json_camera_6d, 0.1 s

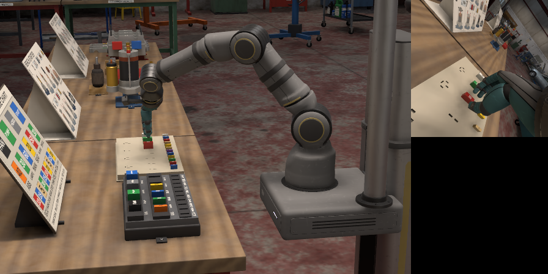R -173 -14 2058, 2 96 28, -14 -28 95, 18, tips 13 24 104, 20 54 106, 5 55 105. Base. Camera 628, -1 -96 -29
{"arm": {"position": [-0.173, -0.014, 2.058], "rotation": [-0.990, 0.061, -0.125, -0.137, -0.278, 0.951], "gripper": 0.018, "thumb": [0.013, 0.024, 0.104], "index": [0.020, 0.054, 0.106], "middle": [0.005, 0.055, 0.105]}, "base": [0.000, 0.000, 0.000]}

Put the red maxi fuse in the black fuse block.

{"arm": {"position": [-0.174, 0.007, 2.078], "rotation": [-0.990, 0.055, -0.128, -0.139, -0.282, 0.949], "gripper": 0.018, "thumb": [0.012, 0.023, 0.105], "index": [0.020, 0.054, 0.105], "middle": [0.005, 0.055, 0.105]}, "base": [0.000, 0.000, -0.001]}
